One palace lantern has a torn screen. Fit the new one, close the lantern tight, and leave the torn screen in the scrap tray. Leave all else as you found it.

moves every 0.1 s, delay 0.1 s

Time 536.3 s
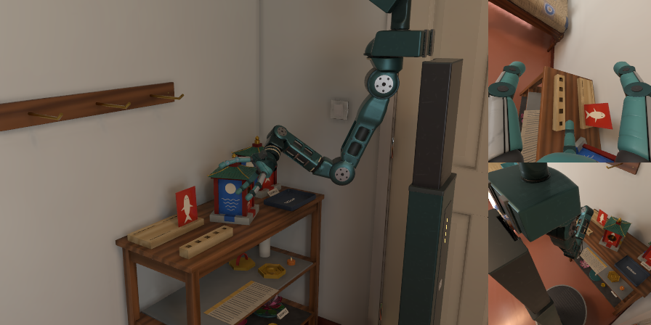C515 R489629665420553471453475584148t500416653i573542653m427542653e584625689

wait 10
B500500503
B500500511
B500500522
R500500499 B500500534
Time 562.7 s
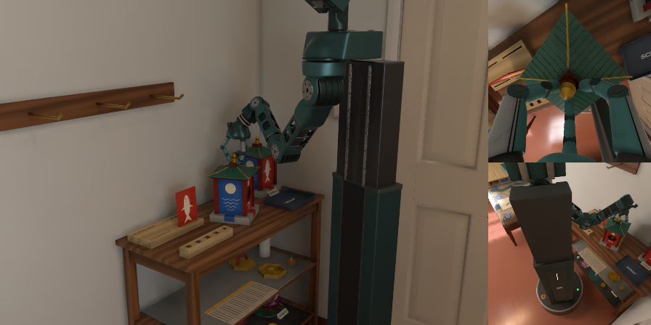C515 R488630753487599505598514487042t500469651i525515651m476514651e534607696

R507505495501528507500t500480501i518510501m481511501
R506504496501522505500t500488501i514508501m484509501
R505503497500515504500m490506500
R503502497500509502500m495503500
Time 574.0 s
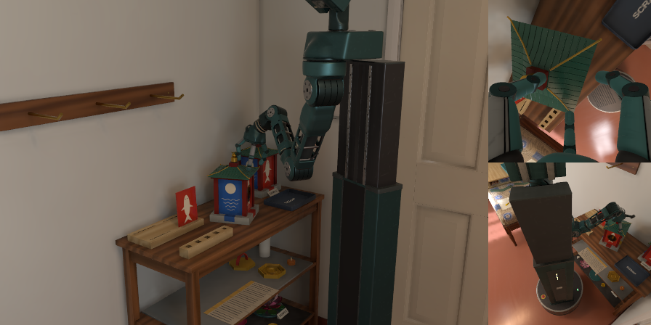C515 R501632750480597513581524447091t500449653i548527653m452528653e543620682

R482500496t500492500
R482500490t500492500
R486500483
R494500481
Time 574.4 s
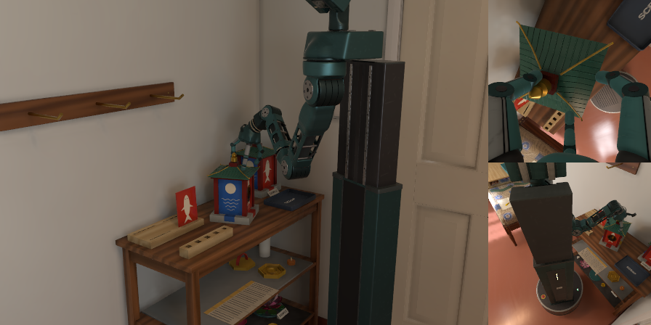C515 R496632751480597513581524446097t500441653i548527653m452528653e540619683

R503500483t500502500
R508500487t500503499
R512500493t500504499
R514500498
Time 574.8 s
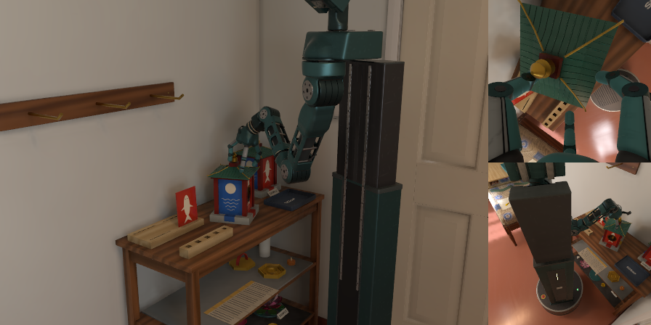C515 R495632743480597513581524447097t500440653i548527653m452528653e541621678

R515500504t500503500
R515500508t500503500
R516500508
R515500507
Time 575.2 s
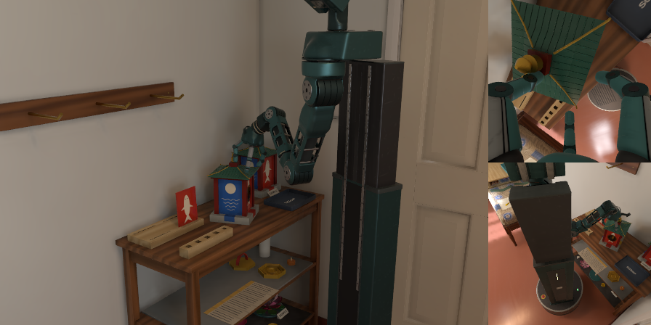C515 R500632743479597513582524448093t500445652i548527653m452528653e544622678

R509500513
R501500520t500499501
R492500522
R485499519
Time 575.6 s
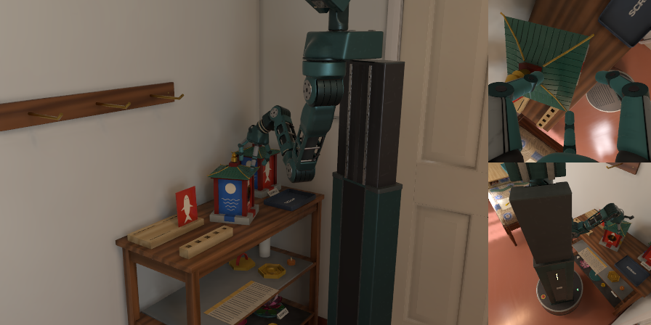C515 R505632749479597513581524447094t500445652i548527653m452528653e545620681

R479499512
R476500504
R478500494
R482500487
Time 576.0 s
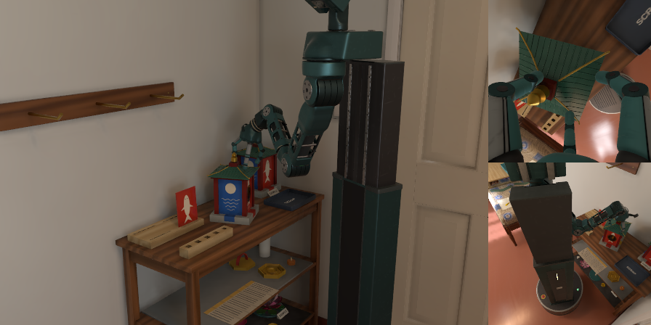C515 R497632755480597513582524447094t500444653i548527653m452528653e541617686

R490500489
R497500495
hold
hold
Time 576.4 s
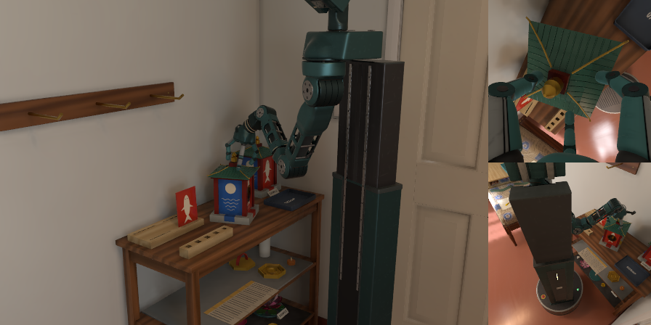C515 R491632751480597513581524447094t500444653i548527653m452528653e539618684

R505499497
R510499493
R507499489
R502500487
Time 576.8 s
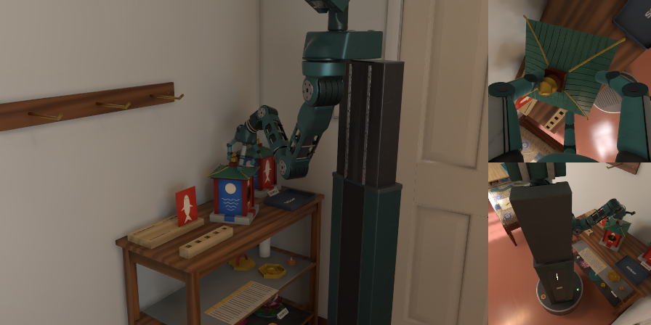C515 R493632750479597513581524447095t500444653i548527653m452528653e540619683

R504500485
R508500486t500505500
R513500491t500506499
R516500497t500506499
